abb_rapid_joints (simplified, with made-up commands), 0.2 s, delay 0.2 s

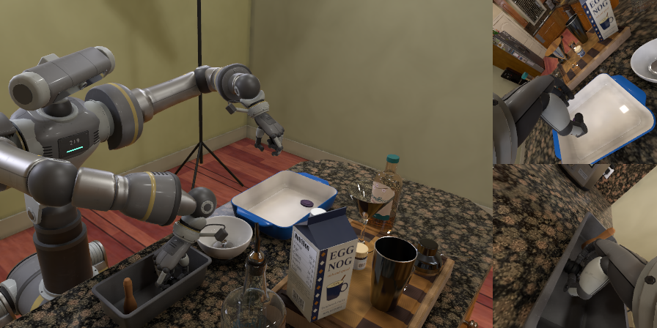R joints 117 4 -116 75 -85 104 -19, 621 -37 28, 0 0 -100, -8 -100 0, 10, tips 15 24 90, 15 56 91, 5 37 55, -8 34 51, -18 33 46. L joints -8 100 40 112 87 -66 28, 570 385 202, 0 0 -100, -100 4 0, 19, tips 13 -18 90, 14 -61 92, 5 -37 62, -8 -33 55, -18 -33 50. Torso joints 204. Camera 1203 -535 718, -55 71 -44, 78 62 3
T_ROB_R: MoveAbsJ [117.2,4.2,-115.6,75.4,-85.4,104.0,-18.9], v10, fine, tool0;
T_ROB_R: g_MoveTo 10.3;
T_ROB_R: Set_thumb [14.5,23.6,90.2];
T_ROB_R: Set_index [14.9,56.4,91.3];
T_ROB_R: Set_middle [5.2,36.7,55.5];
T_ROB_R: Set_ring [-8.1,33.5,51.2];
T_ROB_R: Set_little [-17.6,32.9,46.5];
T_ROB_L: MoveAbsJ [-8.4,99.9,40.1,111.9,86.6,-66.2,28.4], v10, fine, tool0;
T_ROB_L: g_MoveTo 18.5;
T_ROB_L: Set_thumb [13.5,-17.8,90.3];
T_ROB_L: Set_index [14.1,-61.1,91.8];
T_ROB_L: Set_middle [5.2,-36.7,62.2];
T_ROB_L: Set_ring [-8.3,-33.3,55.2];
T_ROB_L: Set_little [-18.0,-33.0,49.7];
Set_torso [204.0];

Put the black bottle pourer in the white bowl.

T_ROB_R: MoveAbsJ [119.6,4.8,-114.2,76.0,-84.0,106.1,-19.7], v50, fine, tool0;
T_ROB_R: g_MoveTo 7.4;
T_ROB_R: Set_thumb [14.6,25.8,89.0];
T_ROB_R: Set_index [14.7,54.0,90.2];
T_ROB_R: Set_middle [5.2,36.7,56.3];
T_ROB_R: Set_ring [-8.1,33.6,50.4];
T_ROB_R: Set_little [-17.6,33.9,45.1];
T_ROB_L: MoveAbsJ [-8.5,100.0,40.0,111.9,86.6,-66.1,28.4], v10, fine, tool0;
T_ROB_L: g_MoveTo 18.9;
T_ROB_L: Set_thumb [13.7,-17.1,90.4];
T_ROB_L: Set_index [13.8,-61.9,91.0];
T_ROB_L: Set_middle [5.2,-36.9,61.8];
T_ROB_L: Set_ring [-8.3,-33.3,54.6];
T_ROB_L: Set_little [-17.8,-33.0,49.8];
